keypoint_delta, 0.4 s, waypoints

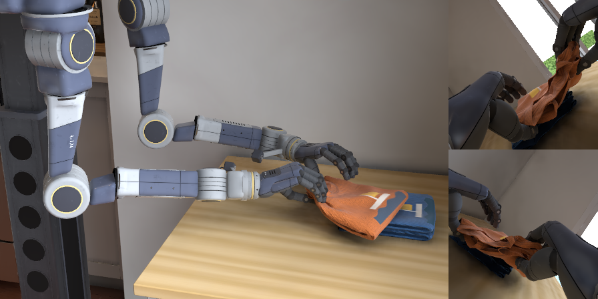R 194 626 1326, 77 64 5, 64 -77 4, 6, tips 15 40 123, 20 62 125, 4 61 125, -13 57 122, -28 58 109. L 261 637 1426, 52 62 -59, -41 79 46, 57, tips 15 -11 125, 21 -83 125, 4 -83 125, -13 -83 122, -27 -85 109. Base. Camera 707, 0 36 93, 100 1 0

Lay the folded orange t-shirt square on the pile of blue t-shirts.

R500500500504496500496505500t503524489i500485495m501492497r500499499l500500500 L504494495508486492493514509t501484499i500509500m500506500r500507500l500508500 B500500500
